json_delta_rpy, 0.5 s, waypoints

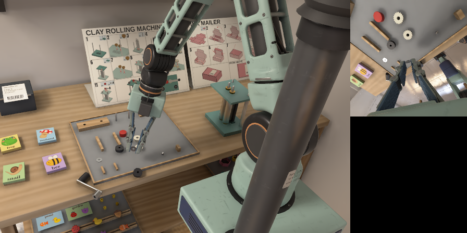R 387 152 80, -4 24 -97, -50 -84 -19, 16. Base. Camera -280 430 698, 70 -43 -57, -47 -88 9

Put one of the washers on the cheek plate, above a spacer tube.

{"arm": {"position": {"x": -1.4, "y": -118.2, "z": 43.3}, "rotation": {"roll": 9.5, "pitch": 19.1, "yaw": -23.9}, "grip": 0.08}, "base": {"forward": -0.2, "left": -0.1, "turn_left": 0.0}}
